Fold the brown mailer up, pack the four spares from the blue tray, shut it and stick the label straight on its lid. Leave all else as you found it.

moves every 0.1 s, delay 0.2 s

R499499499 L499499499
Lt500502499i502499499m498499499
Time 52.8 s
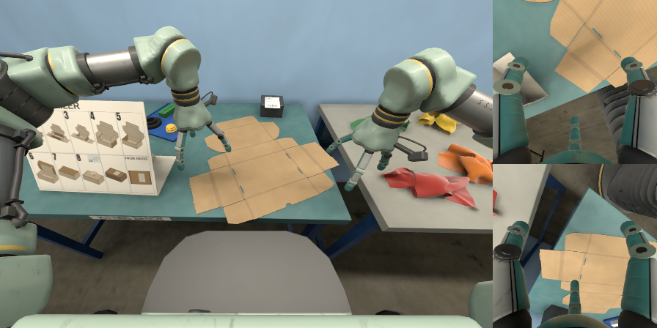C547 R579589329500600500400500501142t500418647i571541647m429541647e631549286 L468584343500600500600500500142t500582647i571459647m429459647e405530312 E500547

Lt500510495i509495495m491495495
R499498499 Lt500519488i517490489m483490489
Lt500523483i521488484m479488484
Lt500519485i517490486m483490486
Lt500510491
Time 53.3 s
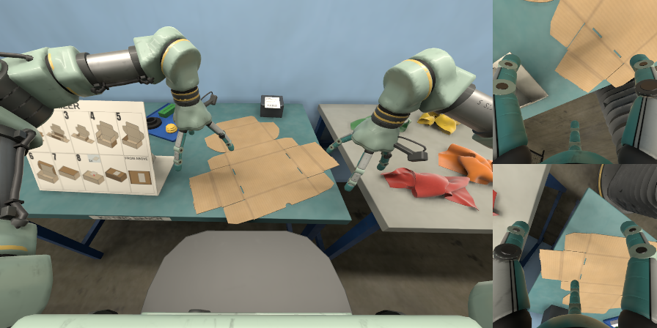C547 R579589329500600500400500501142t500418647i571541647m429541647e631549286 L468584343500600500600500500142t500599636i585451638m415451638e405530312 E500547

hold
Lt500500499
Rt500501500i499500500m501500500
R495500499501493500500t500509500i492496500m508496500 L502501500500495500500
R488502498502482500500t500512500i490494500m510494500 L505504503500487500500
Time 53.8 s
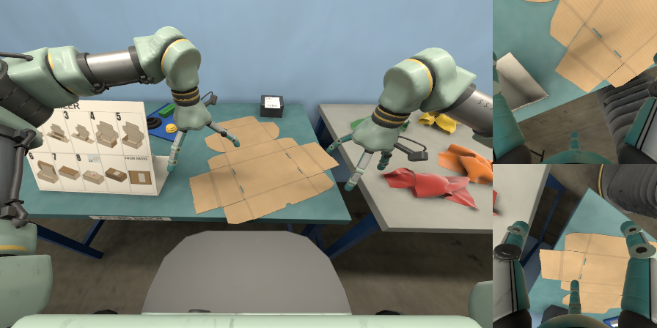C547 R579589329500600500400500500142t500418647i571541647m429541647e631549286 L468584343500600500600500500142t500609627i595445629m405445629e405530312 E500547

R481504498503472499500t500511500i491494500m509494500 L509507505500479500500
R478505498503466499500t500508499i491495499m509495499 L510509507500474500500
R476506498503464499500t500506500i491495500m509495500 L511510507500472500500
R476506498503463499500t500505500i491495500m509495500 L511510507501472500500
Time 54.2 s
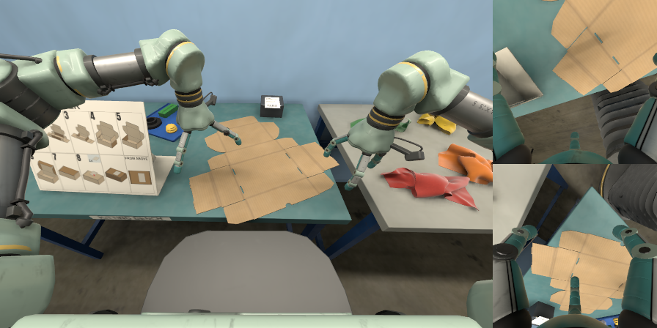C547 R575590329500600502403501477120t500432647i559534647m441534647e630549288 L470586345500600500598500517142t500609627i595445629m405445629e407532314 E500547

R475506498504463498500t500506500i490494500m510494500 L512510507501472500500
R476505498504463498500t500507500i490494500m510494500 L511510508501472500500
R476505498504463498500t500508500i490494500m510494500 L511510508500472500500
R476506498503463498500t500508500i496498500m504498500 L511510508500472500500
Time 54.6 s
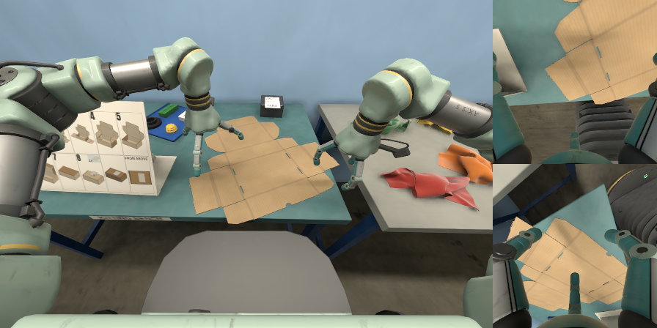C547 R568592329500600506419504441097t500439647i547527647m453527647e627549292 L474589347500600500589500546142t500609627i595445629m405445629e411535316 E500547

R476506498503463497500t500508500i496498500m504498500 L512510508500472499500
R475506499504463497500t500508500i496498500m504498500 L512510507500472500500
R476505498504463496500t500508500 L511510507500472500500
R476505498504463496500t500507500i487492498m513492498 L511510507501472500500
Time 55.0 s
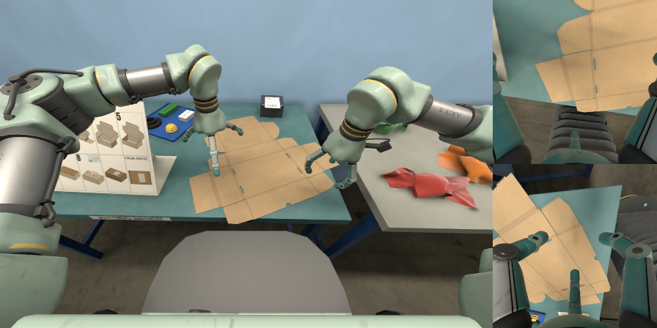C547 R560595329500600509449508414082t500449647i541524647m459524647e623548296 L478593350500600500571500571142t500609627i595445629m405445629e415538319 E500547

R476505498504463495500t500503500i499499500m501499500 L511510508501472500500
R476506498503463495500t500501500 L512510508501473500500
R475506498503463495500 L512510508500473500500
R476506498503464495500 L512510507500473500500
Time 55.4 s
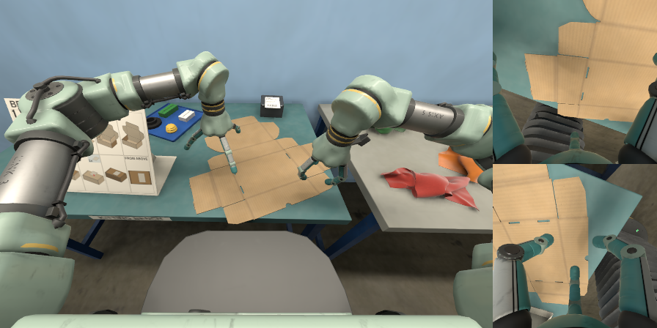C547 R553597329500599514487513402070t500455647i536521647m464521647e619547300 L481596353500600500546500589142t500609627i595445629m405445629e419542321 E500547

R476506498504464495500 L511510507500472500500
R476505498504464494500 L511510507500472500500e516518506
R476506498504463494500 L511510507501472500500e515517505
R476506498503463493500 L512511508501472500500e514518504
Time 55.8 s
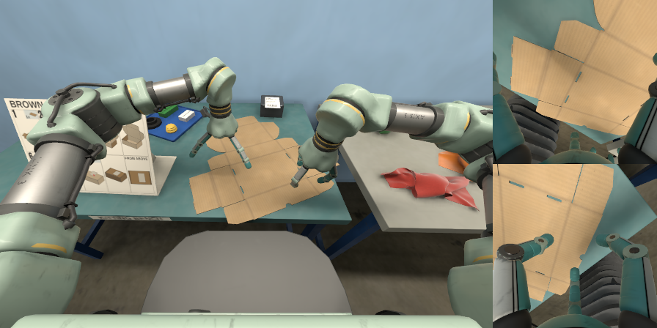C547 R546599329500599517527516405073t500455647i538522647m462522647e614546305 L485600355500600499518501598142t500609627i595445629m405445629e424546322 E500547

R476506498503464493500 L512513508501472500500
R475505499504464492500 L512514508500472499500
R476506498504464492500 L511520507500473500500
R476506498504464492500 L510527506500475500500
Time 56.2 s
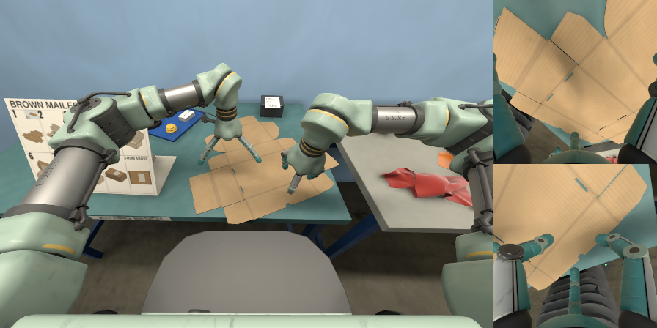C547 R538601329500598521562516423073t500455647i538522647m462522647e608544309 L489604358500600500488500599142t500609627i595445629m405445629e428551324 E500547

R480504498503471493500 L508525505500480500500
R487502498502481496500 L505517503
R494500499
hold
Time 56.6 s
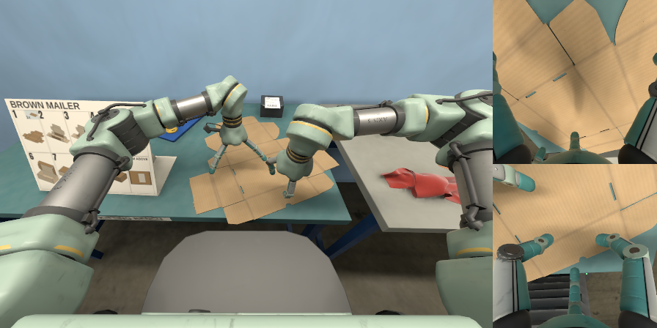C547 R532603328500597524585512449073t500455647i538522647m462522647e601541312 L492612360500600499465501594142t500609627i595445629m405445629e432557324 E500547

hold
hold
hold
hold
L499499498
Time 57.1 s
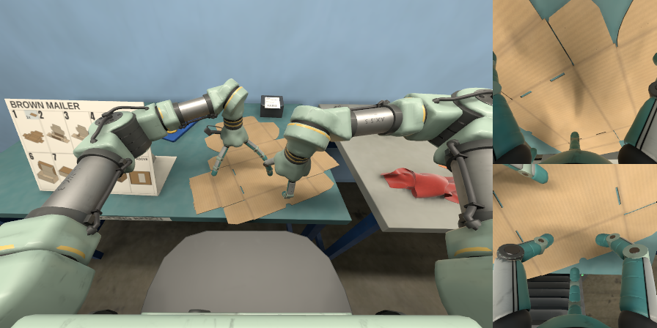C547 R532603328500597525587512451073t500455647i538522647m462522647e601541313 L492612360500600500464500593142t500609627i595445629m405445629e432558324 E500547

R499498498 L499498498
hold
L499497498
hold
R499498499
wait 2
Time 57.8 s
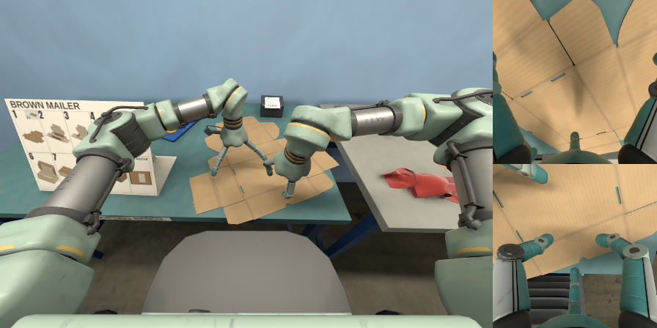C547 R531603328500597525586512451073t500455647i538522647m462522647e601541313 L492612360500600500464500593142t500609627i595445629m405445629e432558324 E500547

L500512499
L500524499
L500531499
L501529499
L501524498
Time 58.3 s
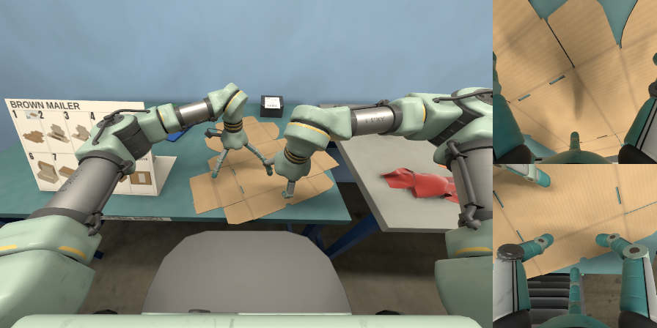C547 R531603328500597525586512451073t500455647i538522647m462522647e601541313 L492618360500600499463500593142t500609627i595445629m405445629e432562324 E500547

L500520498
L500516499
L499514499
L499511499
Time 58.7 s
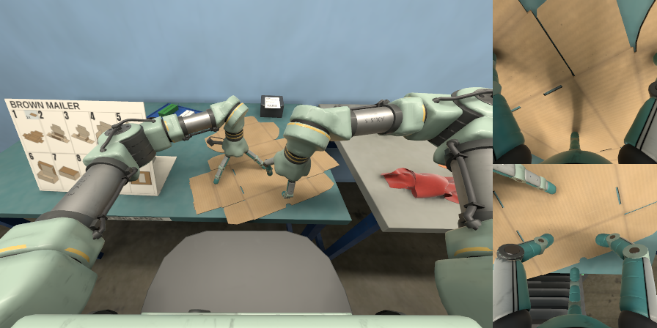C547 R531603328500597525586512451073t500455647i538522647m462522647e601541313 L492624360500600500464500593142t500609627i596444628m404444628e432566323 E500547

Li499501501
Lm501501501
Lm501502501
Li498502502
Lm501502501
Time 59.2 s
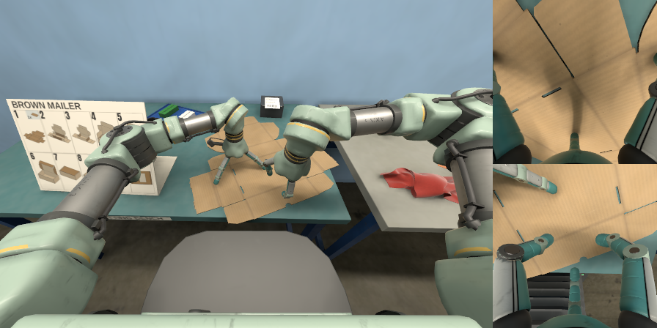C547 R531603329500597525586513451073t500455647i538522647m462522647e601541314 L493625361500600500463500593142t500609627i597444627m404444628e433566324 E500547

L498511498i497502502m501502501
L493512496500503501500
L487514494500506501500i497502502
L481515491500510500500i498502502
L476515487501515500500
L476515481501521500500m503499502
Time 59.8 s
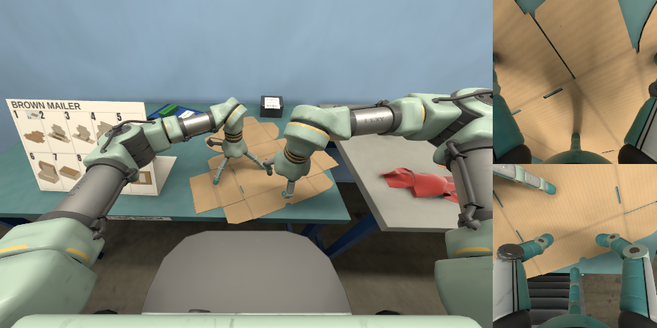C547 R531603329500597525586513451073t500455647i538522647m462522647e601541313 L491625360500600499467501594142t500609627i593443629m402447628e430566324 E500547

L480515475501525500500
L490515472501526500500i501505501m504499502
L499514469501524499500m505499503
L506514469500520499500i501506501m506499503
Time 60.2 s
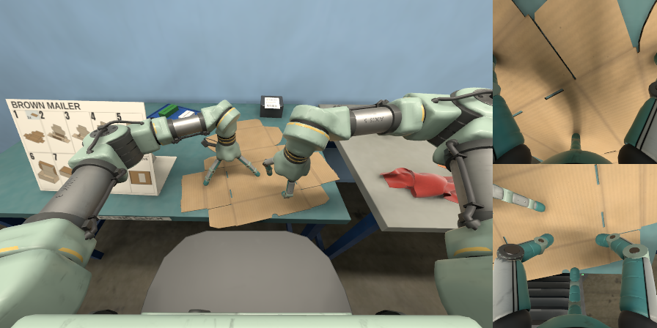C547 R531603329500597525586513451073t500455647i538522647m462522647e601541314 L486625355499600500487500599142t500609627i594442629m401446627e424565322 E500547

L509514470500517499500i501505501m506498503
L510515472500514500500
L510515474501511500500m505496502e503514499
L507515480501508500500i498501502e504515499
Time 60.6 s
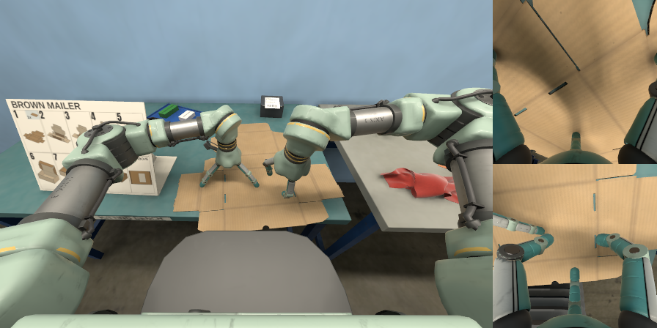C547 R531603329500597525586513451073t500455647i538522647m462522647e601541313 L488625348500600499504501600142t500609627i598448628m404447629e423565322 E500547

Lm505497502
L500516495500500501500i496499503
L496517501500496501500i494499504
L495518502500495501500i493498504
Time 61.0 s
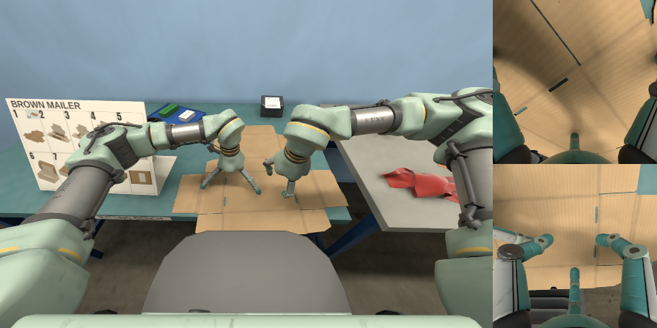C547 R531603329500597525586513451073t500455647i538522647m462522647e601541313 L490625344501600500509500600142t500609627i601449626m404443628e423566322 E500547

Li492498505
Li491498505m504502503
Li490497506m505503504
Li489497506
